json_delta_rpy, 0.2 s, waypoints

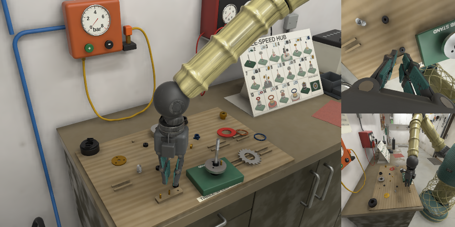R 660 -76 70, -1 -1 -100, -89 -45 1, 17. Camera 251 450 654, 53 -68 -51, -78 -62 1

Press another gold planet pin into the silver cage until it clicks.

{"arm": {"position": {"x": 1.6, "y": 1.4, "z": -12.2}, "rotation": {"roll": 0.1, "pitch": -0.2, "yaw": 0.5}}}
